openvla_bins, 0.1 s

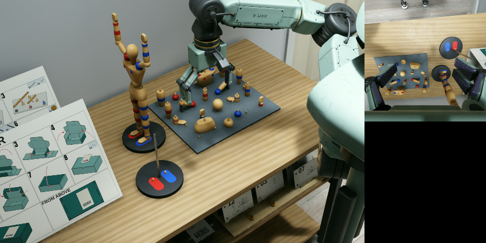R 67 -79 1276, 4 76 65, -87 36 -35, 120. Base. Camera 1058, -5 -75 -66

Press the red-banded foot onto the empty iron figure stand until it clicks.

135 118 142 128 129 127 255 128 128 128
